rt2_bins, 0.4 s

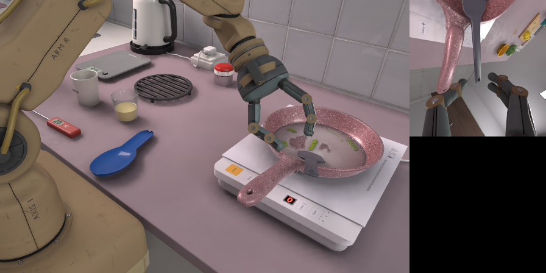R 381 -207 187, -19 -75 -63, 53 -62 58, 33, tips 0 -24 122, 10 23 123, -10 23 123. Camera -20 -359 451, 65 52 -55, 64 -77 3

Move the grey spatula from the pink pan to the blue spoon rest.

0 126 122 124 128 128 128 174 128 128 128 128 128 128 128 128 128
